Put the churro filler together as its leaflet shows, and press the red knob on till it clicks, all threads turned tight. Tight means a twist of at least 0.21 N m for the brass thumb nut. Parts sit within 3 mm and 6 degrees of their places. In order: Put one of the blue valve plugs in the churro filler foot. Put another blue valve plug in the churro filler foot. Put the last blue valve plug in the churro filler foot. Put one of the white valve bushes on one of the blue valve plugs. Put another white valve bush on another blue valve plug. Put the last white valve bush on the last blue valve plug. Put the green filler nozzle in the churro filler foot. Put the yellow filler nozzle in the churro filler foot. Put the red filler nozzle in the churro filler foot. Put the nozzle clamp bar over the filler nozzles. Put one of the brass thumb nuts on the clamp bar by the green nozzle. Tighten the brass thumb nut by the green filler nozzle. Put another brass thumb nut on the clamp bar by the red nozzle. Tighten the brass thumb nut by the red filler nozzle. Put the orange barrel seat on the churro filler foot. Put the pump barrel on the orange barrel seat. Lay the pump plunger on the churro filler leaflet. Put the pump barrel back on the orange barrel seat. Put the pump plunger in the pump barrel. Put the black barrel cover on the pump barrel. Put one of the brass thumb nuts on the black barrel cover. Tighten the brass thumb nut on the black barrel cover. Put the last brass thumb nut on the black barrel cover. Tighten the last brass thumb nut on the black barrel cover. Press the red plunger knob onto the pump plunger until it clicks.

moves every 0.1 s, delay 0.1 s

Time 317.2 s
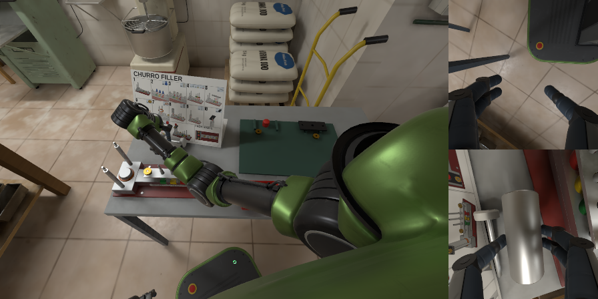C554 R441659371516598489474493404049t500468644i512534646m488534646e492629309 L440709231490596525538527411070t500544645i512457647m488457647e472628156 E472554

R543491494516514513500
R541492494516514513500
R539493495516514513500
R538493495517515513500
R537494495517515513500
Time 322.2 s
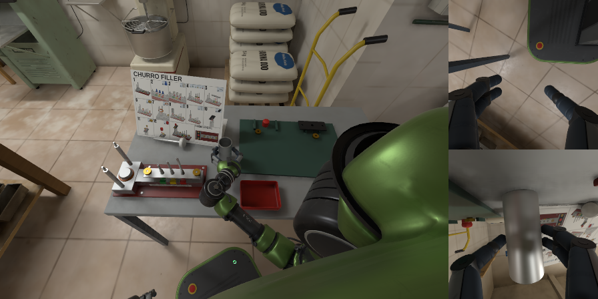C554 R503660365490531595401500490055t500464645i512537647m488537646e558655258 L440709232489596525538527411070t500544645i512457647m488457647e472628157 E472554

Rt500489501
Ri500506500m500506500
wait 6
R499500501
hold
hold
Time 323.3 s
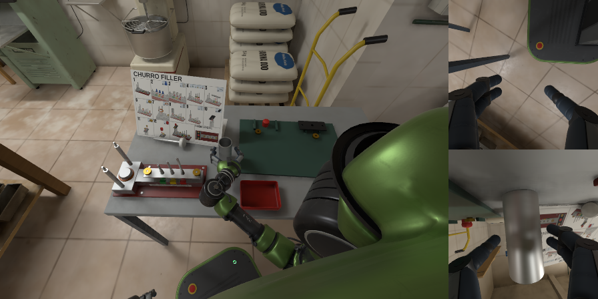C554 R503660365490531595401500490076t500453646i512546647m488546646e558655258 L440709232489596525538527411070t500544645i512457647m488457647e472628157 E472554

R500500500
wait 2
R500498500 L500498500
R500493500e500494500 L500493500e500494500
R500486500e500486500 L500485500e500486500
R500477500e500478500 L500477500e500478500
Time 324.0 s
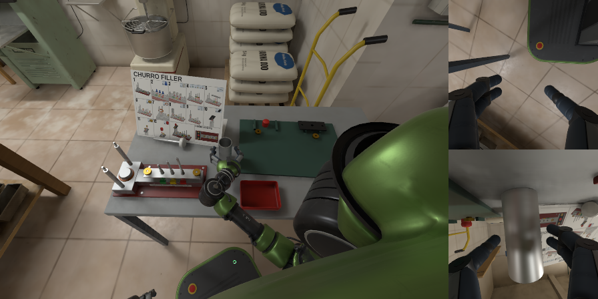C554 R503660365490531595401500490076t500453646i512546647m488546646e558655258 L440708232489596525538527411070t500544645i512457647m488457647e472629157 E472554

R500469500e500473500 L500469500e500473499
R500467500e500471500 L500467500e500470499
R500467500e500470500 L500466500e500469499
R500468500e500470500 L500467500e500469499
R500469500e500470500 L500469500e500470500
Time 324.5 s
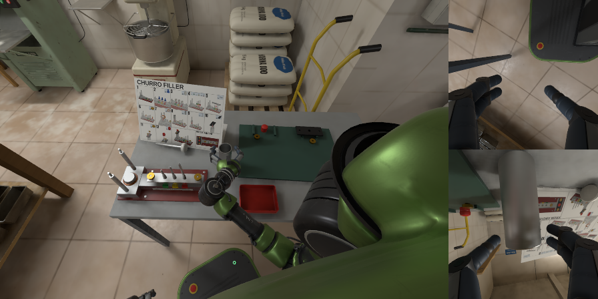C554 R503658365490531595401500490076t500453646i512546647m488546646e558656258 L440707232489596525538527411070t500544645i512457647m488457647e472629156 E472554

R500469500e500470500 L500470500e500470500
R500470500e501470500 L500471500e500470500
R500470500e501470499 L500471500e500470500
R500470500e501470499 L500470500e500470500
R501473500e501470499 L500473500e500471500
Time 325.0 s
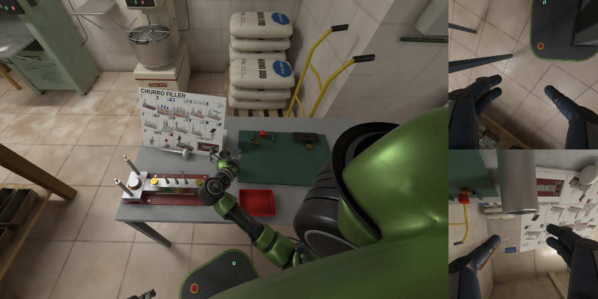C554 R503658365490531595401500490076t500453646i512546647m488546646e558656258 L440707232489596525538527411070t500544645i512457647m488457647e472629156 E472554

R501479500e502472499 L500479500e499474501
hold
L500494500
hold
hold
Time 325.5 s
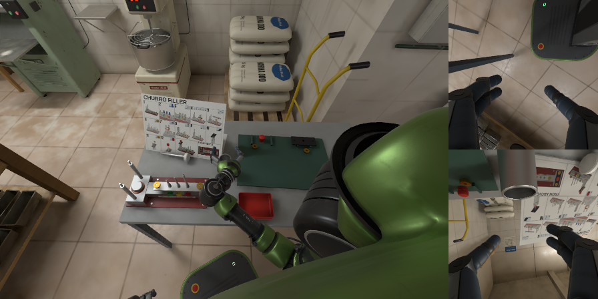C554 R503660365490531595401500490076t500453646i512546647m488546646e558655258 L440709232489596525538527411070t500544645i512457647m488457647e471629157 E472554

hold
hold
R498493499506508504500
R497488499511516509500
R493484498517521517500
R491484498519522523500
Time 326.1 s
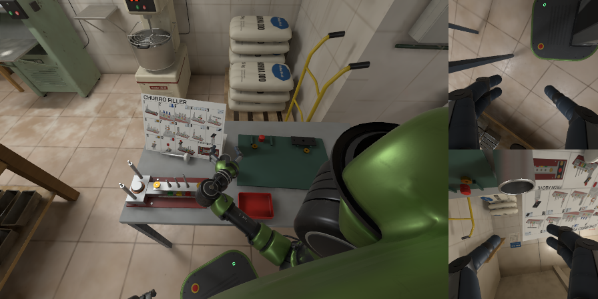C554 R502658365498524597400495499076t500453646i512546647m488546646e556655260 L440709232489596525538527411070t500544645i512457647m488457647e472628157 E472554

R487488498517520530500
R486492497513517536500
R486496497507513540500
R486500497502510542500
R488501497497507542500
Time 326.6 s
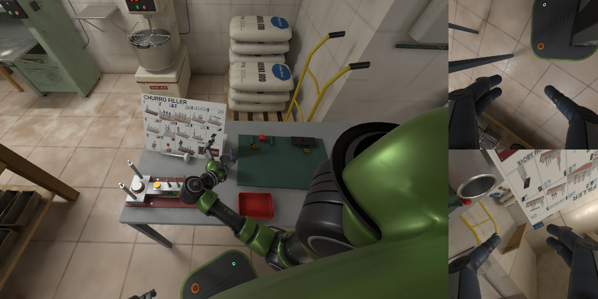C554 R498654364515509598414452518076t500453646i512546647m488546646e547656267 L440709232489596525538527411070t500544645i512457647m488457647e472628157 E472554

R490503498493506542500t500501500i500499500m500499500
R493504498490506542500
R495505499488506542500
R498506500486507542500
R499506500485507541500
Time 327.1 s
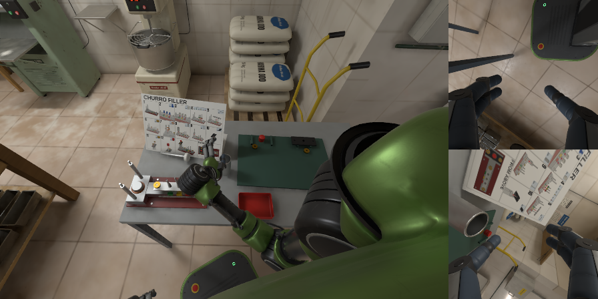C554 R495656363514527595455416531074t500454646i512545647m488545646e544656269 L440709232489596525538527411070t500544645i512457647m488457647e472628157 E472554

R501506501484508540500
R502505501483509539500
R503505502482511538500
R504504502481513538500
R504504502480515536500
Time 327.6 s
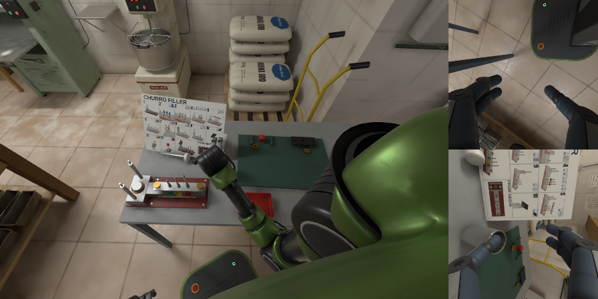C554 R495659364504552585508415552074t500454646i512545647m488545646e544656269 L440709232489596525538527411070t500544645i512457647m488457647e472628157 E472554

R505504502479516535500
R505505502478517534500
R505505502477519533500
R505505502477521531500
R505504502476523528500
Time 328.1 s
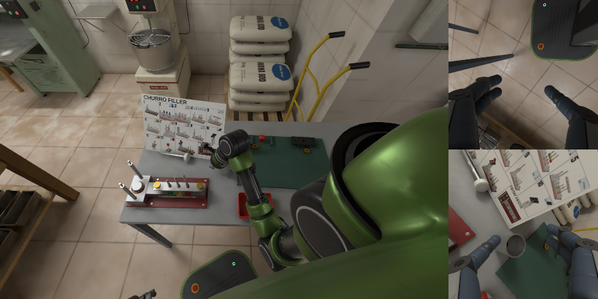C554 R497662364492574567556447564074t500454646i512545647m488545646e542656271 L440708232489596525538527411070t500544645i512457647m488457647e472628157 E472554

R506504503476526525500
R506505503475527523500
R506505503475530520500
R506506503475531517500
R506505503475533512500
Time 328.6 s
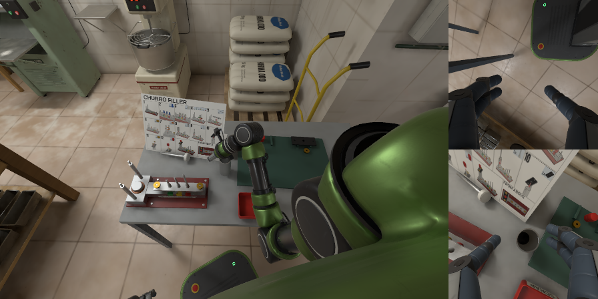C554 R499664365486589544587490547074t500454646i512545647m488545646e542656276 L440708232489596525538527411070t500544645i512457647m488457647e472628156 E472554

R506506503475534508500
R505506503475535503500
R505507503476536499500
R505507503477534495500
R504507503479531492500
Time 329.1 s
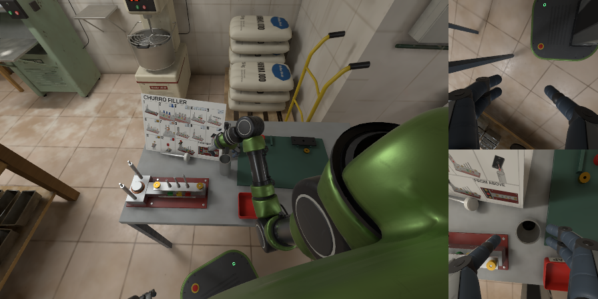C554 R501667366493598518600506503074t500454646i512545647m488545646e540655282 L440708232489596525538527411070t500544645i512457647m488457647e472628156 E472554

R503507502484524492500
R502508501489516494500
hold
hold
hold
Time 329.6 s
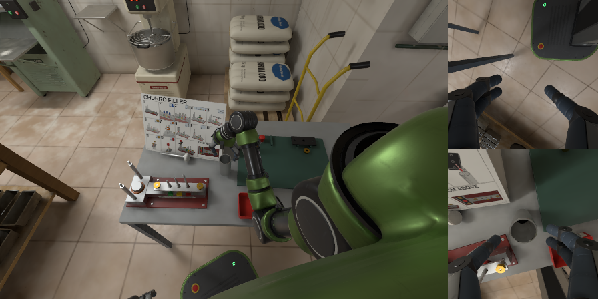C554 R503670366504600500597496476074t500454646i512545647m488545646e538654289 L440708232489596525538527411070t500544645i512457647m488457647e472628156 E472554

hold
hold
R500509499
R501518499
R501524499
R501524499
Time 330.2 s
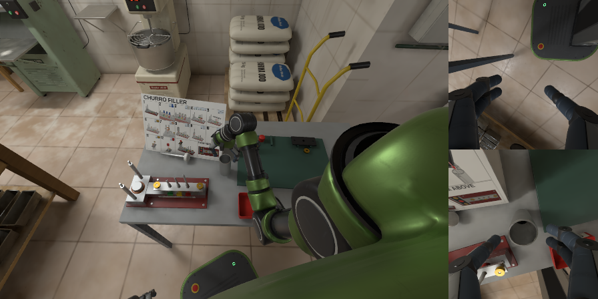C554 R503673366504600499597496476074t500454646i512545647m488545646e538654288 L440708232489596525538527411070t500544645i512457647m488457647e472628156 E472554

R501520499
R501514499
hold
hold
hold
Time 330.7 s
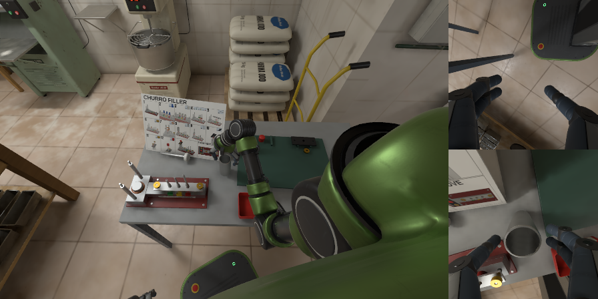C554 R503680366504600499597496476074t500454646i512545647m488545646e539655285 L440708232489596525538527411070t500544645i512457647m488457647e472628156 E472554

Rt500504500i500496500m500496500
Rt500505500i500495500m500495500
Rt500505500i500495500m500495500
Rt500505500i500495500m500495500
Rt500505500i500495500m500495500
Rt500505500i500495500m500495500
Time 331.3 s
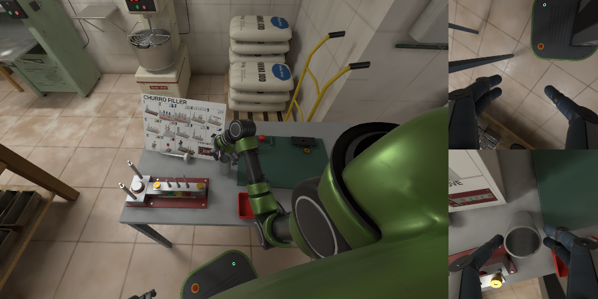C554 R503680366504600499597496476063t500460646i512540647m488540646e539655285 L440708232489596525538527411070t500544645i512457647m488457647e472628156 E472554

Rt500505500i500495500m500495500
Rt500501500i500495500m500495500
Rt500499500i500495500m500495500
Ri500495500m500495500
Ri500495500m500499500
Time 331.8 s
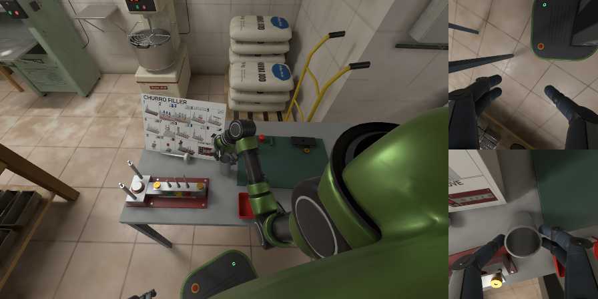C554 R503680366504600499597496476053t500463646i512533647m488533647e539655285 L440708232489596525538527411070t500544645i512457647m488457647e472628156 E472554

Ri500499500m500501500
Rt500513497i500492498m500491498
Rt500525493i500483495m500482495
Rt500533489i500475492m500475493
Rm500475493
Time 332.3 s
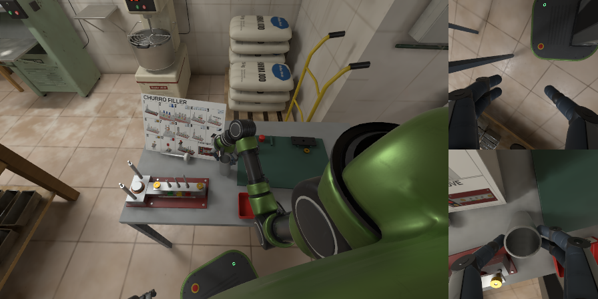C554 R503680366504600499597496476048t500465644i512530646m488531646e539655285 L440708232489596525538527411070t500544645i512457647m488457647e472628156 E472554

Rt500531489i500473491m500474492
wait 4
R500499499
hold
hold
R500493499
R499487499
R493478497502500501500
R485471494505500502500
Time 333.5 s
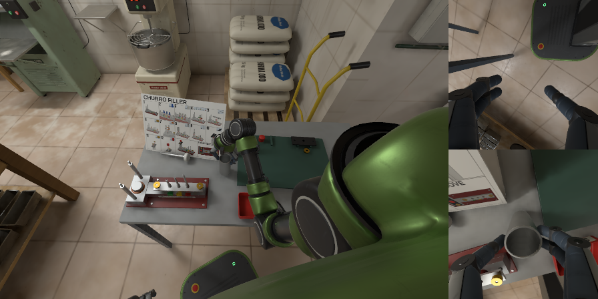C554 R503678366504600499597496476047t500466644i512530646m488531646e539655285 L440708232489596525538527411070t500544645i512457647m488457647e472628156 E472554

R473461489506500503500
R462454486506499504500
R454449483506499504500
R449447482505498504500
R445448481503498504500
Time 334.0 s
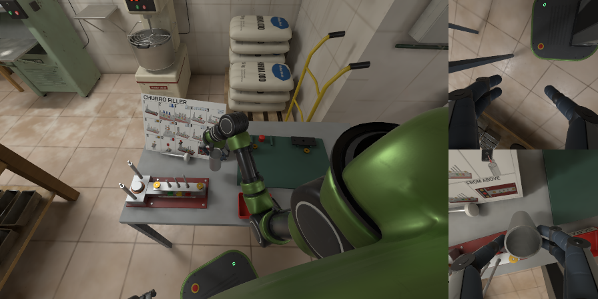C554 R490662362500600507597502476047t500466644i512530646m488531646e536654287 L440708232489596525538527411070t500544645i512457647m488457647e472628156 E472554

R442451480502497503500
R438455480500497503500
R436460479499496501500
R432467479498495500500
R429475479496493498500
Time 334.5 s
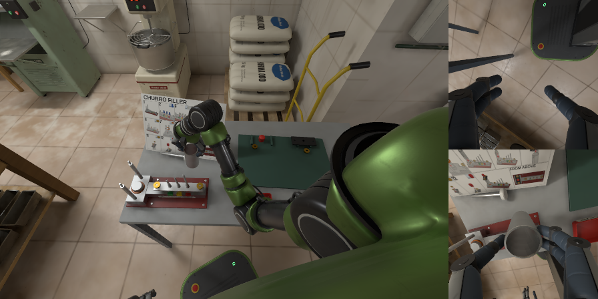C554 R467645355497600509598505480047t500466644i512530646m488531646e525650296 L440708232489596525538527411070t500544645i512457647m488457647e472628156 E472554

R427485479495492496500
R425494480494491494500
R426505480493489491500
R426514481492488489500
R429523482491487488500
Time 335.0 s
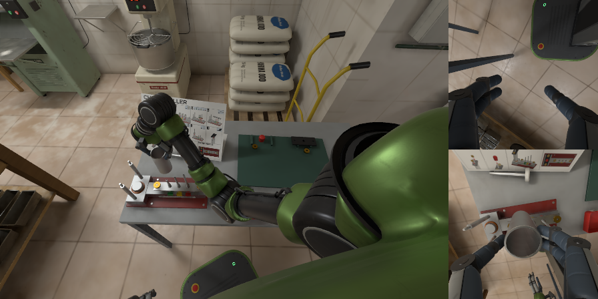C554 R438641347504600501600496492047t500466644i512530646m488531646e506641302 L440709232489596525538527411070t500544645i512457647m488457647e472628156 E472554

R432530484492487488500
R438533485494488490500
R446532486496489495500
R456528488501491503500
R465524490505493510500
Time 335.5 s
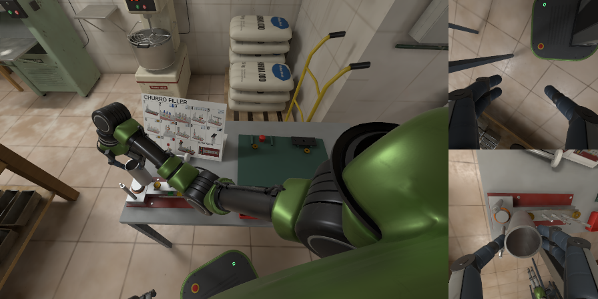C554 R413653341519598493598482509047t500466644i512530646m488531646e488629304 L440709232489596525538527411070t500544645i512457647m488457647e472628156 E472554

R477520493506495513500
R487517496506497512500
R494511498t500530491m500473492
hold
hold
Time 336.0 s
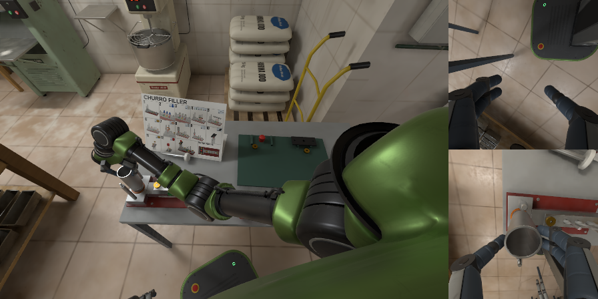C554 R404660339506600501599494514047t500466644i512530646m488531646e489631301 L440708232489596525538527411070t500544645i512457647m488457647e472628156 E472554

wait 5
R502499500
hold
hold
R502504500
R502508500
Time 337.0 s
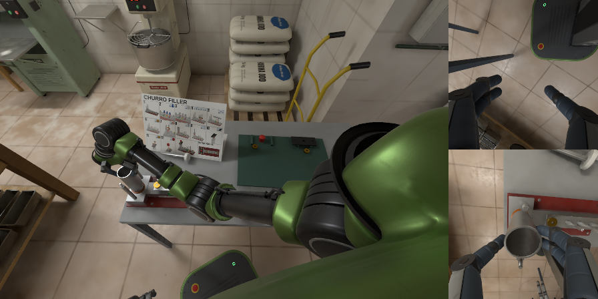C554 R404661340506600501599494514047t500466644i512530646m488530646e489632301 L440709232490596525538527411070t500544645i512457647m488457647e472628156 E472554

R502511500
R502510499
R502508499
R501507499
R501506499
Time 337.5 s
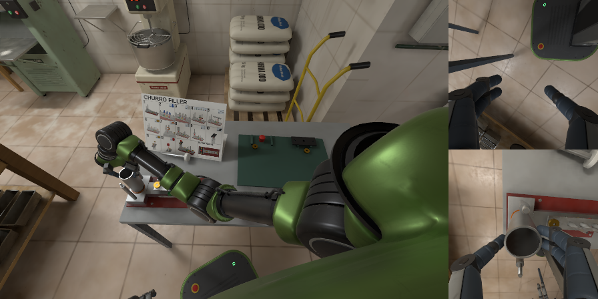C554 R404665340506600501599494514047t500466644i512530646m488530646e490633300 L440709232489596525538527411070t500544645i512457647m488457647e472628156 E472554

R501505500
R502503500
hold
hold
hold
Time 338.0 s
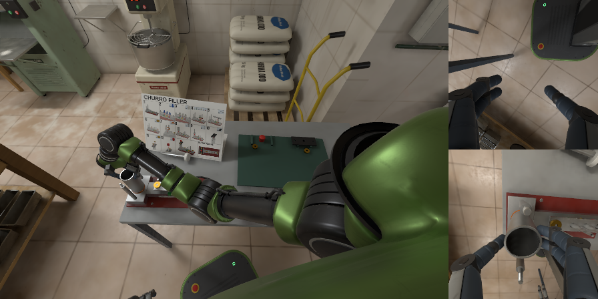C554 R404667340505600501599494514047t500466644i512530646m488530646e491633300 L440709232490596525538527411070t500544645i512457647m488457647e472628156 E472554

Rt500516497i500486497m500486497
Rt500501500i500499500m500499500
Rt500499500i500501500m500501500
Rt500498500i500503500m500503500
Rt500497500i500504500m500504500
R501500499t500493500i500510500m500509500
Rt500492500m500509500
Rt500496501i500507500m500506500
Rt500500501
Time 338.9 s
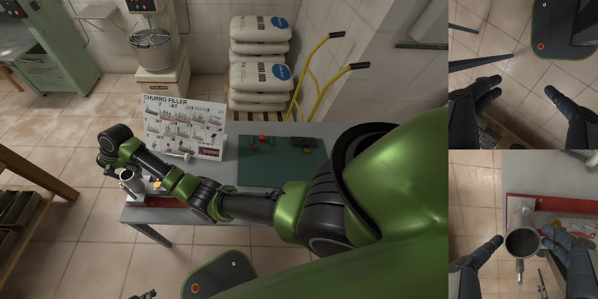C554 R404667340506600501599494514065t500457645i512539647m488539646e491633300 L440709232489596525538527411070t500544645i512457647m488457647e472628156 E472554

hold
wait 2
R501494500
R501489500
R501480500
R502474503500499500500
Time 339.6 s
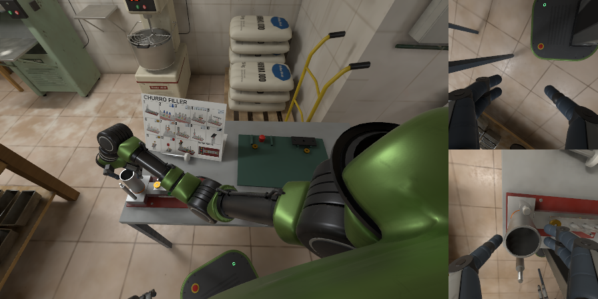C554 R404666340506600501599494514067t500457646i512542647m488541646e490633300 L440709232489596525538527411070t500544645i512457647m488457647e472628156 E472554

R502473519501494500500t500507500i500495500m500495500
R503475537502487499500t500503500i500497500m500497500
R506480556503479497500t500505500i500490500m500495500
R510486567505472494500t500509500m500492500
R518495568506467491500t500512500i500488500m500488500
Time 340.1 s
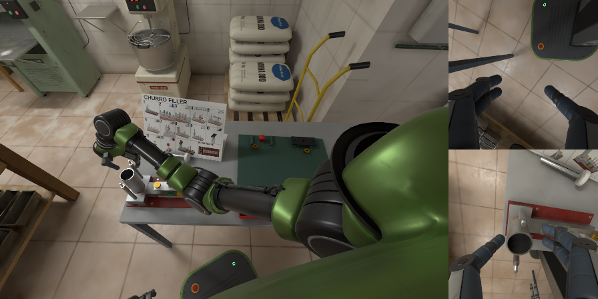C554 R405657349507600504597493525059t500461646i512537647m488538646e487627307 L440709232489596525538527411070t500544645i512457647m488457647e472628157 E472554

R525504562507464489500t500512500i500488500m500488500
R532514552507463488500t500512500i500488500m500488500
R537522543507463486500t500506498i500496499m500496499
R541529534507463485500t500515495i500488497m500489497
R543534527506464485500t500502500i500498500m500499500
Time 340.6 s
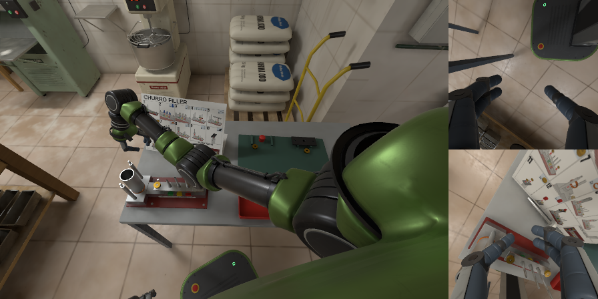C554 R414659372516597517573476564027t500478645i512522647m488523646e484614319 L440709231489596525538527411070t500544645i512457647m488457647e472628156 E472554

R543536521505466486500t500510497i500491497m500492498
R541536516504469488500t500495502i500502501m500500501
R537533512503474490500m500501501
R532528510503479493500
R526522507503485495500i500502501m500501501
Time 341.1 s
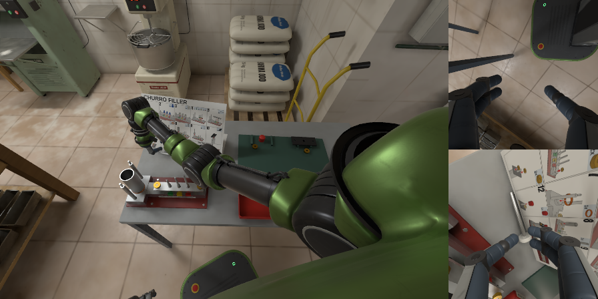C554 R430673381522592533533461586018t500482644i512517646m488518646e488617320 L440709231489596525538527411070t500544645i512457647m488457647e472628156 E472554

R519516505502490497500
R512510502501494498500
hold
hold
hold
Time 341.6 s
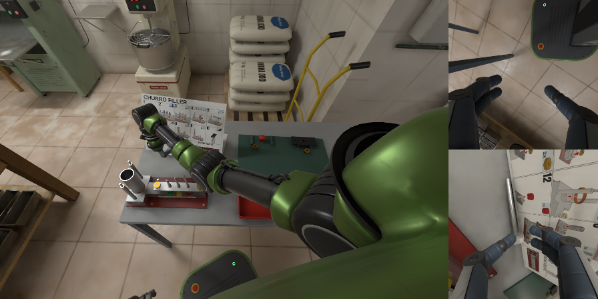C554 R437679384521590538519458589022t500480645i512519647m488519647e491622319 L440708231489596525538527411070t500544645i512457647m488457647e472628156 E472554

hold
R501501500 L501502500
R501508500e500509500 L501508500e499509500
R501517500e500518500 L501518500e499518500
R501527499e501527500 L501527499e500526500
R501532499e500530500 L501532499e500530501
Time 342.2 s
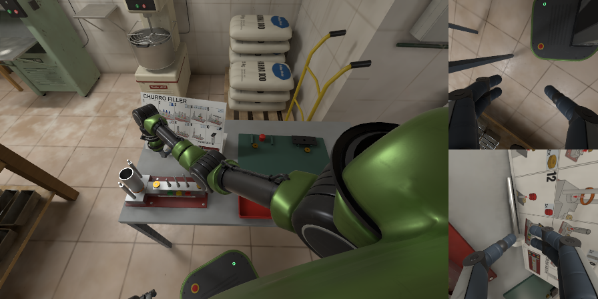C554 R437680384521590538518458589022t500480645i512519647m488519647e491621319 L440709232489596525538527411070t500544645i512457647m488457647e472627156 E472554

R501532499e500531500 L501532499e500531501
R501528499e500531500 L501528500e500530500
R501519499e500524500 L501520500e500524500
hold
R501503500 L501504499
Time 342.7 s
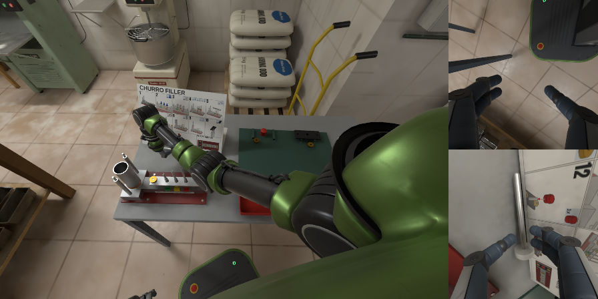C554 R438680384521590538518458589022t500480645i512519647m488519647e492622319 L440709232489596525538527411070t500544645i512457647m488457647e472628156 E472554

hold
hold
hold
R502506502t500501500i500498500m500498500
R503513504t500506498i500494498m500494498
R504517506t500502499i500497499m500498499
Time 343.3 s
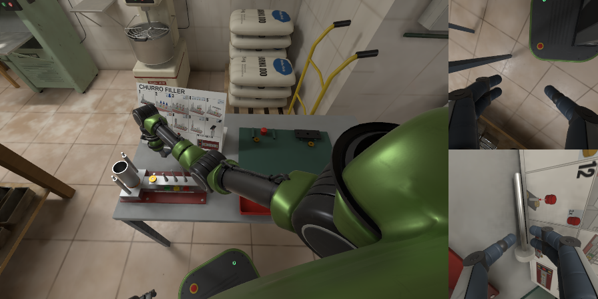C554 R438680384521590538518458589020t500480645i512518647m488518647e492622319 L440709231489596525538527411070t500544645i512457647m488457647e472628156 E472554

R504517506t500500501i500501500m500501500
R504515506
R503512505m500502501
R503509504
hold
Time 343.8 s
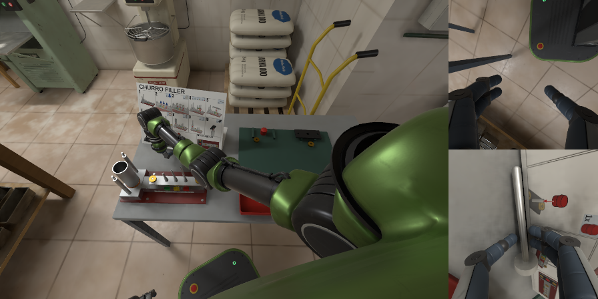C554 R439686387521590538518458589019t500481646i512517646m488518646e491621321 L440709231489596525538527411070t500544645i512457647m488457647e472628156 E472554

R502503501
Rt500499500
hold
Rt500503500i500497500m500496500
Ri500496500m500495500
Rt500503501m500495500
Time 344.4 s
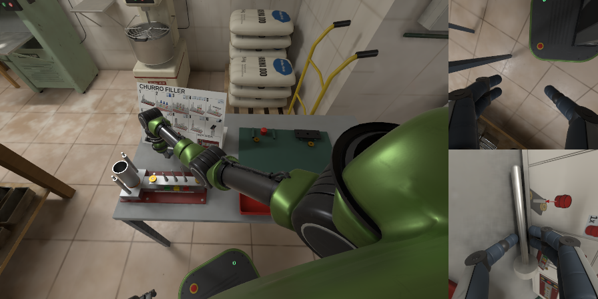C554 R439687387521590538518458589016t500484645i512517646m488517647e491620321 L440709232489596525538527411070t500544645i512457647m488457647e472628156 E472554

Rt500503501i500496500m500495500
Rt500499500i500496500m500495500
Rt500502499i500498499m500497499
Rt500509496i500493497m500493497
Rt500517492i500489495m500488494
Rt500518492i500487495m500487494
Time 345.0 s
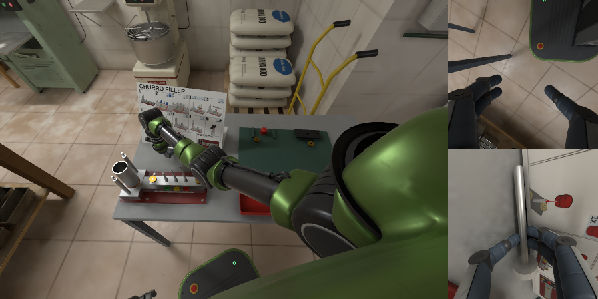C554 R439688387521590538518458589008t500487645i512513646m488512647e491620321 L440709232489596525538527411070t500544645i512457647m488457647e472628156 E472554

Rt500517492m500486494
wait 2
Ri500486494
hold
R500498499
hold
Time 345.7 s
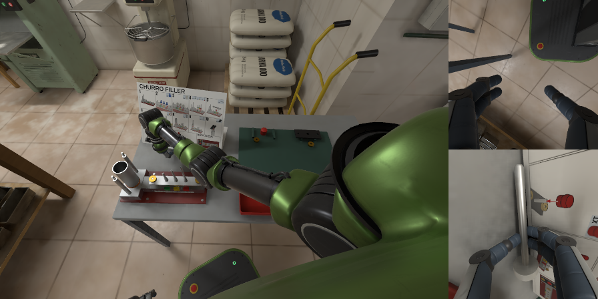C554 R439688387521590538518458589006t500489644i512513646m488512646e491620321 L440709231489596525538527411070t500544645i512457647m488457647e472628156 E472554

hold
R500497497
R500495495501500501500
R501493491501499505500
R501491489501498509500
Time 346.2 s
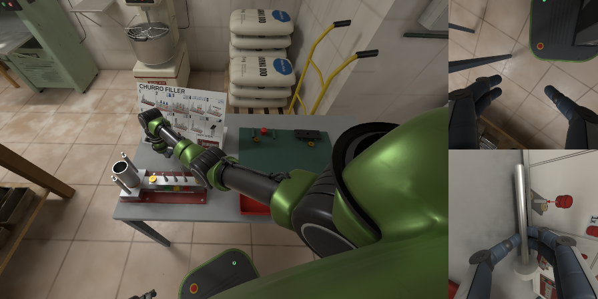C554 R439687387521590538518458589006t500489644i512512646m488512646e492621321 L440709231489596525538527411070t500544645i512457647m488457647e472628156 E472554

R503490487501497515500
R504488487501497519500
R505487487501496521500
R506487488501496522500
R506487489501496522500
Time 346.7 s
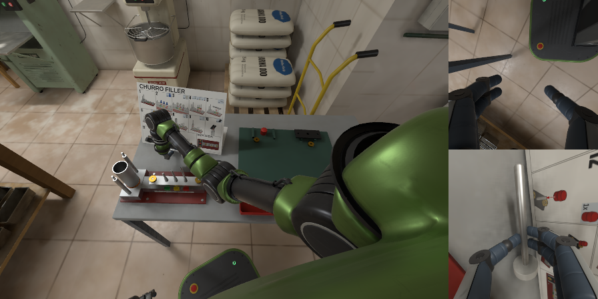C554 R439684382502592540523460589006t500489644i512512646m488512646e501633314 L440709231489596525538527411070t500544645i512457647m488457647e472628156 E472554

R507488489501496522500
R508488491501496522500
R509489491501495523500t500515493m500485493
R510489492502495523500
R510490492502496523500
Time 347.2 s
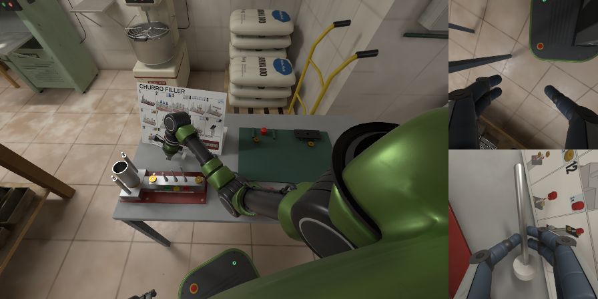C554 R440679379473587541529467590006t500489644i512512646m488512646e514643306 L440709232489596525538527411070t500544645i512457647m488457647e472628156 E472554

R510491492502496522500
R511492493501496522500
R512493493501496523500
R512494493501496523500
R513495494502496523500
